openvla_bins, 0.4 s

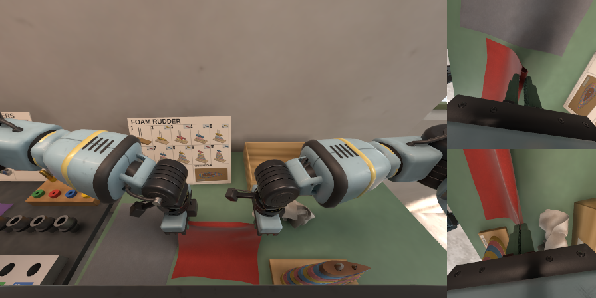R 102 220 438, -1 73 68, -1 -68 73, 3. L -112 217 439, 0 73 69, -1 -69 73, 12. Base. Head 0 43. Camera 586, 0 -73 -68

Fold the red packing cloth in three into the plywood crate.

128 86 95 128 128 128 8 129 85 94 128 128 128 21 128 128 128 128 128
